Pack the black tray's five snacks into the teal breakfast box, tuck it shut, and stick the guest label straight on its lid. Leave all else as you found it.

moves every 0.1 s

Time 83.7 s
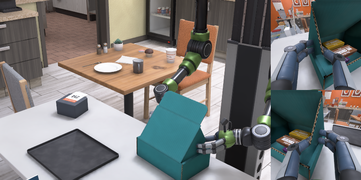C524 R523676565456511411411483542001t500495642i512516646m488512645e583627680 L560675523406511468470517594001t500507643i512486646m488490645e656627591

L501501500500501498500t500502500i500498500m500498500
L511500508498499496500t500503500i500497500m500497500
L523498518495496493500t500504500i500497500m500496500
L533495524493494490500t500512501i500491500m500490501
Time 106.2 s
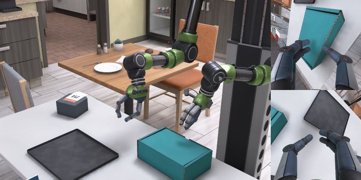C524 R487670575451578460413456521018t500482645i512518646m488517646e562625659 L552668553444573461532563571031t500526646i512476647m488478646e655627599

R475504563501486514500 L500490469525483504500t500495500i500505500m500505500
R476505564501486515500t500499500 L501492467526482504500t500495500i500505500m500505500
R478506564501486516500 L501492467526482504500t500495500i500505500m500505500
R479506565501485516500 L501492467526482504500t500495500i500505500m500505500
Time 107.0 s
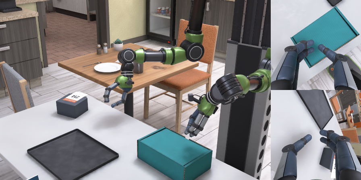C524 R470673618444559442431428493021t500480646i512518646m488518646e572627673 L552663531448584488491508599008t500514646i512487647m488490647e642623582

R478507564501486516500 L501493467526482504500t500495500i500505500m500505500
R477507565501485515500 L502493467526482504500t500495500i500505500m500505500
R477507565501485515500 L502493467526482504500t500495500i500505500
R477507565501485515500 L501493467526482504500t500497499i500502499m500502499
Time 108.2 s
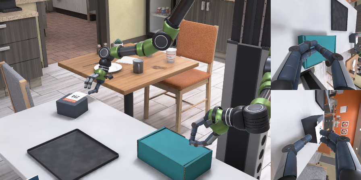C524 R436682675455534417482406471021t500480646i512518646m488518646e535616690 L552659508438577517453446570000t500505645i512496646m488497646e638613560

Li500501500
hold
hold
R502499499
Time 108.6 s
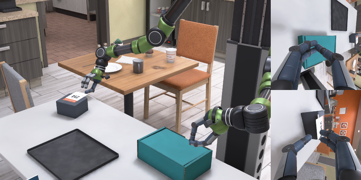C524 R433682677455534417484406470021t500480646i512518646m488518646e531613691 L552659508438577517453446570000t500505644i512496646m488497646e638613560

R500500499t500502500i500498500m500498500
R496502491t500503499
R491505480t500502500
R488505473501499500500t500503499
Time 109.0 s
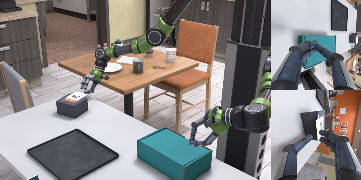C524 R432683674455534417484406470017t500482645i512517646m488517646e529612691 L551659508438577517453446570000t500505644i512496646m488497646e638613560

R487503471t500500501
R491500480
R496499489500500500500t500499500
hold
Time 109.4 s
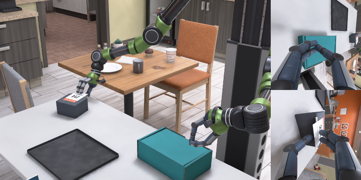C524 R428685666456535417484406469017t500482646i512517646m488517646e525610688 L551659508438577517453446570000t500505644i512496646m488497646e638613560

Rt500504499i500497500m500497500
Rt500505500i500496500m500496500
R501499500i500496500m500496500
Rt500504500i500496500m500496500
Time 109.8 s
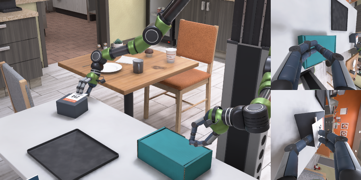C524 R428684666456534417484406470010t500487645i512513646m488513646e525610688 L552659508438577517453446570000t500505644i512496646m488497646e638613560

Rt500504500i500496500m500496500
Rt500504500i500496500m500496500
Rt500504500i500496500m500495500
Rt500504500i500495500m500495500
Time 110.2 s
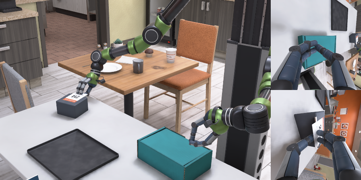C524 R428685666456534417484406470002t500491645i512510646m488510647e525610688 L552659508438577517453446570000t500505644i512496646m488497646e638613560

Rt500504500i500498500m500501500
Rt500502499i500498499m500498499
Rt500505497i500496497m500495497
Rt500507496i500493497m500492497
hold
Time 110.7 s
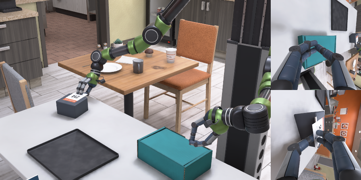C524 R428685666456534417484406470000t500493645i512509646m488509646e525610688 L552659508438577517453446570000t500505644i512496646m488497646e638613560

hold
R502492501
R503484503
R504476505
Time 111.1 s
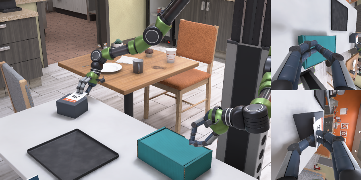C524 R428683666456534417484406470000t500494645i512507646m488507646e526611688 L551659508438577517453446570000t500505644i512496646m488497646e638613560

R506470508
R507465510
R508461511
R511458513
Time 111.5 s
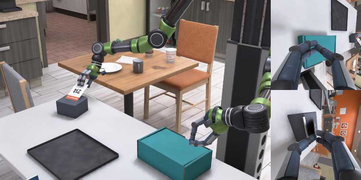C524 R429672669456535417484406469000t500494644i512507646m488507646e532615688 L552659508438577517453446570000t500505644i512496646m488497646e638613560

R515459511
R523467497499501500500
R531478480499502500500
R539489463499503500500
